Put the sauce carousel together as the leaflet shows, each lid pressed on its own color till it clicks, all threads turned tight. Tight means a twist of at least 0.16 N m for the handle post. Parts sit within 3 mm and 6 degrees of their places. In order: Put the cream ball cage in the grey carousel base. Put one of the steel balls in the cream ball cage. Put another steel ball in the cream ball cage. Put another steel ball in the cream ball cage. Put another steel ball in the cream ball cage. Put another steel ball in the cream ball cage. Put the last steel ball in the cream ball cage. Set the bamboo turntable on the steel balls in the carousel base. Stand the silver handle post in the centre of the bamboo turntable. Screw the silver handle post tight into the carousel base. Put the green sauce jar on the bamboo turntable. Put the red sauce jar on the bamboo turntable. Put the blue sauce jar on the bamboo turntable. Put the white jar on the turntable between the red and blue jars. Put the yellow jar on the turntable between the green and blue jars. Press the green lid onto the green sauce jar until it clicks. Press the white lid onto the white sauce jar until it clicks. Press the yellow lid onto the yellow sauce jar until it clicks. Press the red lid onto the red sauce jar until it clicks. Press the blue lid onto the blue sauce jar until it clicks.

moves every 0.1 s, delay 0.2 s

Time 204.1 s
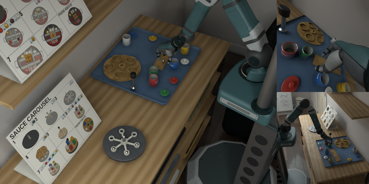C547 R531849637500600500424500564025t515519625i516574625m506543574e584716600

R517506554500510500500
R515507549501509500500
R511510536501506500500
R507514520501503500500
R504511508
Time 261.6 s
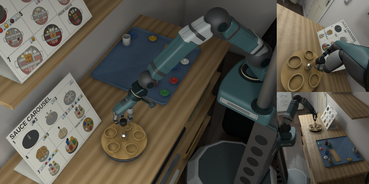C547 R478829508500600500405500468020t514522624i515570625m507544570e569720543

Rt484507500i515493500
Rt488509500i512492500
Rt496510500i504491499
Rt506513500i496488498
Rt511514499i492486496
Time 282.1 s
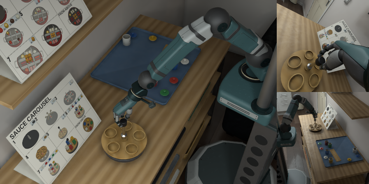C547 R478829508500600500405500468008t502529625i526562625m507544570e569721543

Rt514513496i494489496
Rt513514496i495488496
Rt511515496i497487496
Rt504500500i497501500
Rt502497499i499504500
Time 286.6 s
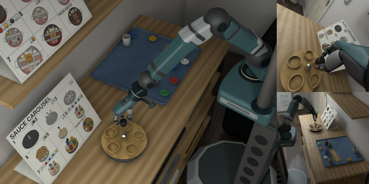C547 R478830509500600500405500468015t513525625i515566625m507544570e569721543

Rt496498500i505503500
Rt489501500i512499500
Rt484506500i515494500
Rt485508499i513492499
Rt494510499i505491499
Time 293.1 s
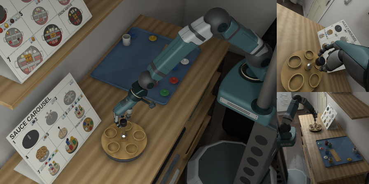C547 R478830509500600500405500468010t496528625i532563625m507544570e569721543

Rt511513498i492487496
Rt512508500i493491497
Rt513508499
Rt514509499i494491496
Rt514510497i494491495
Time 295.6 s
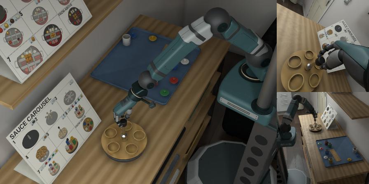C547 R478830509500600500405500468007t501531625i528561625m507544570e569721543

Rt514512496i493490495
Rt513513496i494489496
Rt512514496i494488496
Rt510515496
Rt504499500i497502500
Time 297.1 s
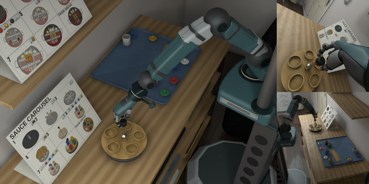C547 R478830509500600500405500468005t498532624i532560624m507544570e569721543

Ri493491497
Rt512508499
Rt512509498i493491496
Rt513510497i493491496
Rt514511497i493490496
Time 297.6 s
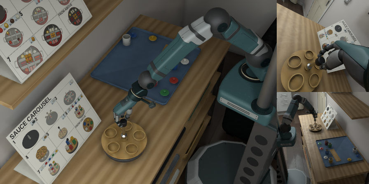C547 R478830509500600500405500468008t502530625i527561625m507544570e569721543

Rt514512496i494489495
Rt513514496i494488496
hold
Rt505500500i496501500
Rt503498500i498503500
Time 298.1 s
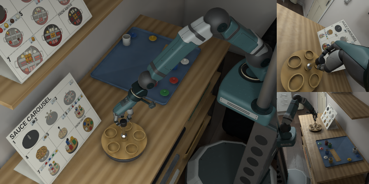C547 R478830509500600500405500468014t512526625i517566625m507544570e569721543

Rt502496500i499505500
Rt498497500i502503500
Rt491500500i508501500
Rt485504500i514496500
Rt484508499i515492499
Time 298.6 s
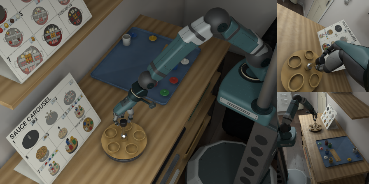C547 R478830509500600500405500468021t511522625i518571625m507544570e569721543

Rt491509499i509491499
Rt501511500i501490499
Rt509513499i494488497
Rt511514498i492487496
Rt512509500i493490497
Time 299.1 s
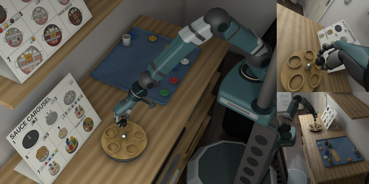C547 R478830509500600500405500468004t499533624i531559624m507544570e569721543

R500500500t512508500i494491497
Rt513508499i494491496
Rt513509498i493491496
Rt514510497i492490496
Rt514511496
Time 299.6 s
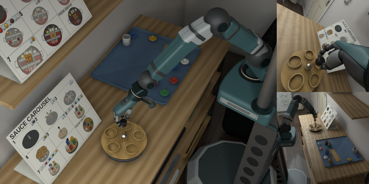C547 R478830509500600500405500468008t502530625i527562625m507544570e569721543

Rt514513496i494489496
Ri495488496
Rt510516496
Rt503499500i497502500
Rt501496500i499505500
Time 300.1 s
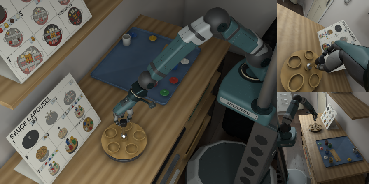C547 R478830509500600500405500468014t513526625i515566625m507544570e569721543

Rt499496500i501505500
Rt494498499i506502499
Rt488502500i513498500
Rt484507500i515493500
Rt488509500i512492500
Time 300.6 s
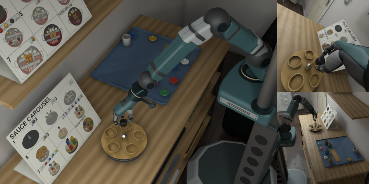C547 R478830509500600500405500468020t508522624i521570625m507544570e569721543

Rt496510499i504491499
Rt506512499i496488498
Rt511514498i492486496
Rt512508500i493490497
R500500500t512507500
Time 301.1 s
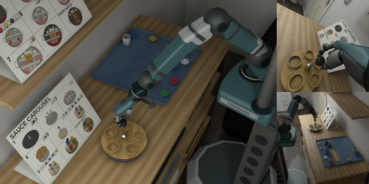C547 R478830509500600500405500468003t499534624i530559625m507544570e569721543

Rt512507499i494491496
Rt513509498i494491496
Rt513510497i493491495
Rt514511497i493490496
Rt514512497i493489496
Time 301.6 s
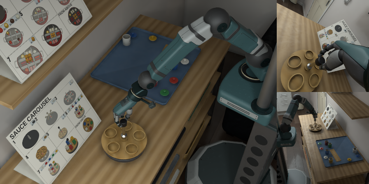C547 R478830509500600500405500468009t503529624i525563625m507544570e568721543

Rt515513496i494488496
Ri496488496
Rt511513497i498489497
Rt510506499i499496498
Rt510497501i499504500
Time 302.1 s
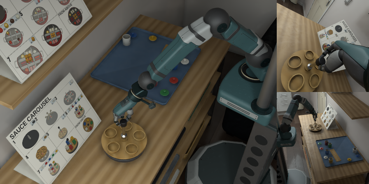C547 R478830508500600500405500468013t505527623i517565625m507544570e568721543

Rt510495501i499506500
hold
hold
hold
hold
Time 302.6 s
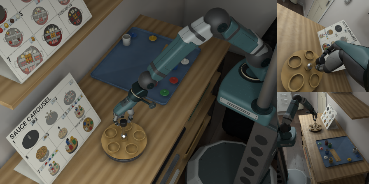C547 R478830508500600500405500468021t515522624i515571625m507544570e569721543

Rm500500501
Ri500501501m499500504
hold
Rt500505500i500497500
Ri500494500
Rt500505500m500500501
Rt500499500i500495500
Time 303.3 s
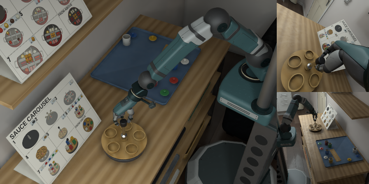C547 R478830509500600500405500468018t515524624i515570625m506544574e568721543

Rt500504499i500496499
Rt501513497i501488497m500500498
Rt502523493i503480493m500500497
Rt502524492i503478492m500500497
Rt502524493i503477492m500500497
Rm500500497
Rm500500497
Rm500500497
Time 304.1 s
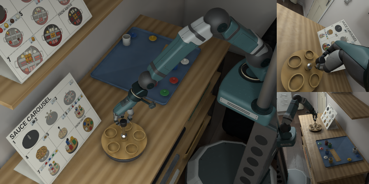C547 R478830508500600500405500468014t515526624i515566625m506544570e568721543

hold
Rm500500497
R500501501497505500500
R500503502493510499500m500500497
R500503503491513498500
R500503503491514498500
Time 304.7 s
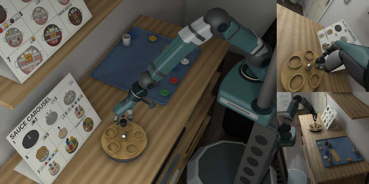C547 R478830508500600497404500472014t514526624i515566625m506544565e568721543

R500503503490513498500m500501499
R500503503491512499500
R500503503494508499500t508523493
hold
Rt511523493
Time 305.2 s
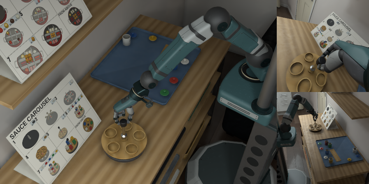C547 R478830508501598481400499494014t509527624i515566625m506545563e569720544

hold
R500500500500500500500
hold
hold
Rt512524493i504478493
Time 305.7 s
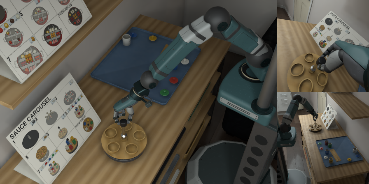C547 R478830508501598480400500495014t509527624i515566625m506545563e569720544

Rt511522494i503480494
Rt505510498i501491498
Rt499500500i499500500
Rt500497500i500502500
Rt500496500i499504500
Rt503494500i500506499m500499504
Rt505496500m500500506
Rm500500506
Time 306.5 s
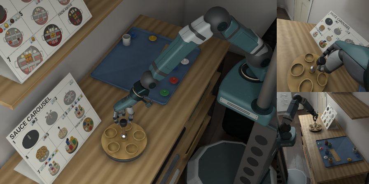C547 R478830508501598480400500495021t509522624i515571625m506544564e569720544

Rt503500500i500501500m500500506
Rm500499505
Rt501500501m500499504
Rm500500502
Rt501500500m500500501
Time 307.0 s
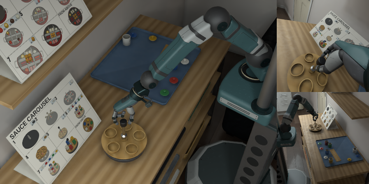C547 R478830508501598480400500495024t514520624i515574625m506543573e569720544

Rt501499500i500500501
R500500501503497500500
R500501501506492501500
R500501501509488501500
R500500499510487501500
R500498499509487502500
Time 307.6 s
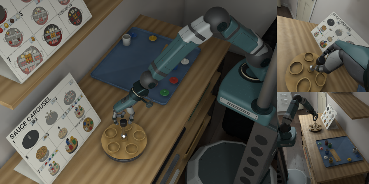C547 R478830509502599488401500485025t515519625i515574626m506543574e568721544

R500498499508488502500
R500499499506492502500
hold
hold
R500499500500500500500
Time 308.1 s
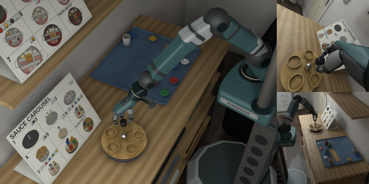C547 R478830509500600500405500468025t515519625i515574626m506543574e568721543

Rt500503500i500495500
Rt500505500i500493500
Rt500505500i500493500
Rt500505500i500492500
Rt500505500i500492500
Rt500506499i501492498
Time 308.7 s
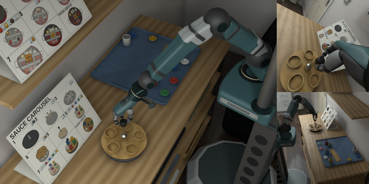C547 R478830509500600500405500468017t515524625i515567626m506543574e568721543

Rt501515496i503484494m500500497
Rt502523493i504476491
Rt502523493i504476491m500500497
R501500500t502524492i504475491m500500497
Rm500500497
Rm500500497
Rm500500497
hold
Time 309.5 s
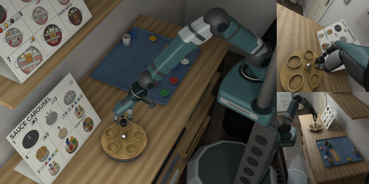C547 R478830509500600500405500468014t515526624i515566626m507544568e568721543

R500501501497504499500t502523493m500500497
R500502502494509498500
R500503502492512498500
R500503502491513498500t504523493m500501498
R501503503490513498500
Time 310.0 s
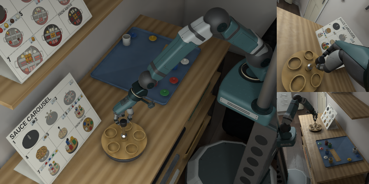C547 R478830509501600493402499479014t513526624i515565626m507544565e568721543

R501503503490513499500
R500503503493509499500
R500503502497504499500t509523493
R500503502
hold
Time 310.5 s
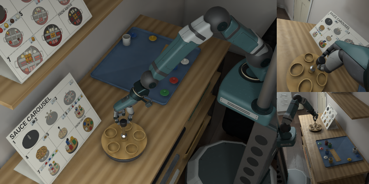C547 R478830509500598480400499496014t510526624i515565626m507545563e569720544

R500500500500500500500t511523493
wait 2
Rt512524493
hold
R500500500500500500500
Rt513524493
hold
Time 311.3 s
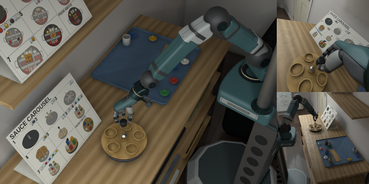C547 R478830509501598480400500495014t510526624i515565626m507545563e569720544

hold
Rt509515497i502485496
Rt501503500i500497500
Rt500498500i500502500
Rt500496500i500503500
Rt501493500i500508499m500500502
Rt504494500i500508499m500499506
Rt504498500i500504499
Rt504501500m500500506
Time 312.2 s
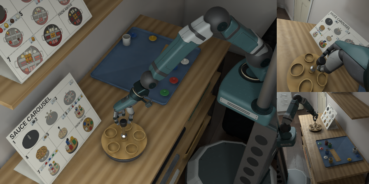C547 R478830508501598480400500495023t510520624i515572626m507545564e569720544

Ri500499500m500500506
hold
hold
Rt510499500
hold
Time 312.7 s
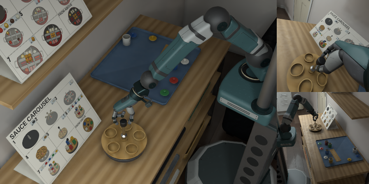C547 R478830508501598480400500495024t514520624i515574625m507544573e569720544

Rt509499500
hold
hold
hold
hold
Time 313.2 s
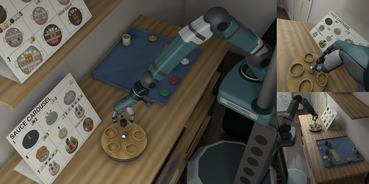C547 R478830509501598480400500495025t526519624i515574625m507544574e569720544

hold
hold
R500501504500501500500
R501503508499502500500
R501502507499502500500
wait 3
Rt500510501i504495501
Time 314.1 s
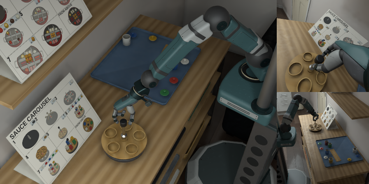C547 R478831511500598479400499497025t526519624i515574625m507544574e569720545

Rt499508501
Rt499509501i504495501
Rt499511500i503494501
Rt498512499i503494500
Rt499515498i503494500
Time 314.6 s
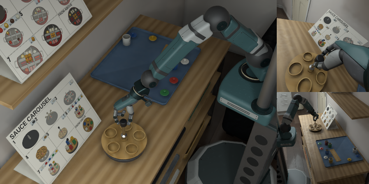C547 R478831511500598479400500497015t525526626i520569627m507544574e569720545

R499501500t501518496i503494500
Rt502519496
Ri500494500
Rt502519495i498492499
hold
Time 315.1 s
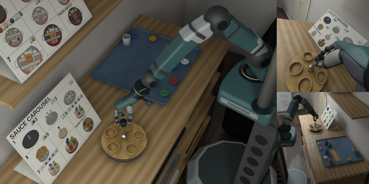C547 R479831511500598479400500497013t526529627i524570629m507544574e569720545

hold
Rt507489499i502510500
Rt508491499i499506500
Rt508492498i498506499
Rt501491498i498506499
Rt495491499
Rt493495500i499505499
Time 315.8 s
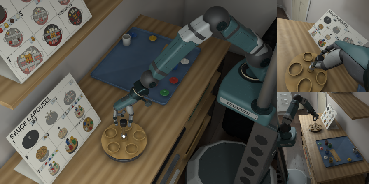C547 R478831511500598479400500497026t533520625i522577628m507544574e568720545

Rt495499500i499505499
Ri499504499
Rt499501500i500501499
hold
Ri499498499
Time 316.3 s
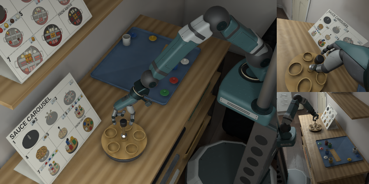C547 R478831511500598479400500497033t527515624i521583626m507544574e568720545

hold
R500500500501499500500t489504500i494497499
R500499498504494500500i494496500
R500498496508489500500t491503500i496496500
R500498496509487501500i499495500
R500498496509486502500t499501500i500498500
R500498495509487502500t500509499i500491499m500500499
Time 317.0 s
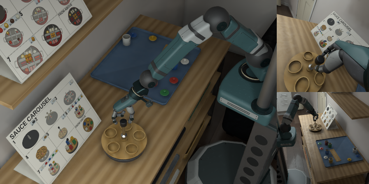C547 R478831510502599489401500484027t515519625i515577626m507544574e568721544

R501499496508488502500t500503499i500496499m499500500
R501499497505493501500t500498500i500499500
Rm500500501
Ri500502501
R500500500500500500500
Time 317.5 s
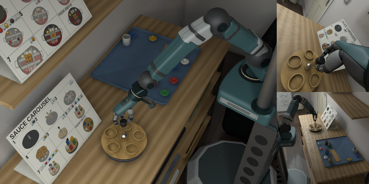C547 R478830509500600500405500468024t515520624i515573625m506544574e569721543

Rt500505500i500495500
Ri500494500
Rt500505500i500494500
Rt500505500i500494500
Rt500499500i500494500
Rt500504499i500494499
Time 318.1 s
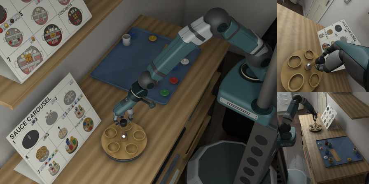C547 R478830509500600500405500468017t515524625i515568626m506544574e568721543

Rt501513497i502486496m500500497
Rt502523493i503479492
Rt502524493i503478492m500500497
Rt502525492i504477491m500500497
Rt502524493m500500497
Rm500500497
Rm500500497
Rt508523493
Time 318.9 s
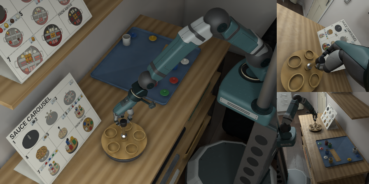C547 R478830509500600500405500468014t516526624i517566625m507544569e568721543

Rt510522493
Rm500500499
Rt508522493
hold
hold
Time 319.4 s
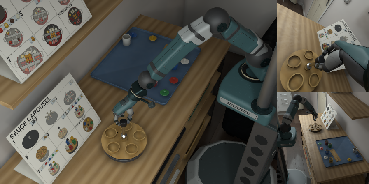C547 R478830509500600500405500468014t520526624i518565625m507544566e568721543

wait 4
R501501500496506499500
R501502501492511498500
R501502501491513498500
R501502502491513498500
R501501501494508499500
hold
